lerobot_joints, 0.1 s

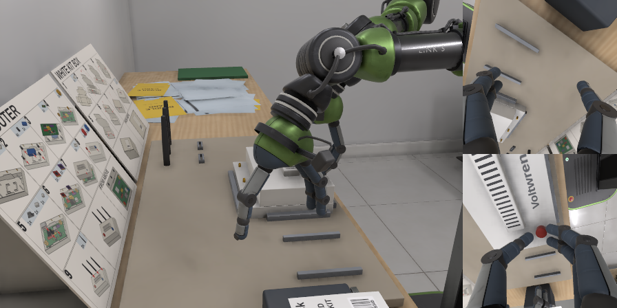R joints -50 3 84 -37 -69 -111, 408 73 106, 0 0 -100, -98 19 0, 20, tips 0 -19 145, 12 18 147, -12 18 147. L joints 1 -2 90 -19 -52 -149, 511 257 108, 0 0 -100, 91 42 0, 122, tips 0 70 145, 12 -69 146, -12 -69 146. Torso joints 776. Base. Camera 643 804 435, -10 -92 -38, -99 11 -1
{"right_j1.pos": -50.1, "right_j2.pos": 3.2, "right_j3.pos": 83.7, "right_j4.pos": -37.0, "right_j5.pos": -69.0, "right_j6.pos": -110.9, "right_grip.pos": 16, "right_thumb_x.pos": 0.0, "right_thumb_y.pos": -19.0, "right_thumb_z.pos": 145.0, "right_index_x.pos": 11.5, "right_index_y.pos": 18.1, "right_index_z.pos": 146.8, "right_middle_x.pos": -11.5, "right_middle_y.pos": 17.6, "right_middle_z.pos": 146.5, "left_j1.pos": 1.0, "left_j2.pos": -2.0, "left_j3.pos": 90.1, "left_j4.pos": -19.1, "left_j5.pos": -52.1, "left_j6.pos": -149.3, "left_grip.pos": 97, "left_thumb_x.pos": 0.0, "left_thumb_y.pos": 70.5, "left_thumb_z.pos": 145.3, "left_index_x.pos": 11.5, "left_index_y.pos": -68.9, "left_index_z.pos": 146.5, "left_middle_x.pos": -11.5, "left_middle_y.pos": -69.0, "left_middle_z.pos": 146.3, "t1.pos": 775.7, "forward.pos": 0.0, "left.pos": 0.0, "turn_left.pos": 0.0}

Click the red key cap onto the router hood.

{"right_j1.pos": -50.9, "right_j2.pos": 2.7, "right_j3.pos": 84.1, "right_j4.pos": -41.4, "right_j5.pos": -68.1, "right_j6.pos": -108.8, "right_grip.pos": 16, "right_thumb_x.pos": 0.0, "right_thumb_y.pos": -18.5, "right_thumb_z.pos": 145.2, "right_index_x.pos": 11.5, "right_index_y.pos": 18.3, "right_index_z.pos": 146.8, "right_middle_x.pos": -11.5, "right_middle_y.pos": 17.1, "right_middle_z.pos": 146.4, "left_j1.pos": 1.0, "left_j2.pos": -2.0, "left_j3.pos": 90.0, "left_j4.pos": -19.1, "left_j5.pos": -52.1, "left_j6.pos": -149.3, "left_grip.pos": 97, "left_thumb_x.pos": 0.0, "left_thumb_y.pos": 70.2, "left_thumb_z.pos": 145.4, "left_index_x.pos": 11.5, "left_index_y.pos": -68.8, "left_index_z.pos": 147.3, "left_middle_x.pos": -11.5, "left_middle_y.pos": -69.0, "left_middle_z.pos": 146.3, "t1.pos": 775.7, "forward.pos": 0.0, "left.pos": 0.1, "turn_left.pos": 0.0}
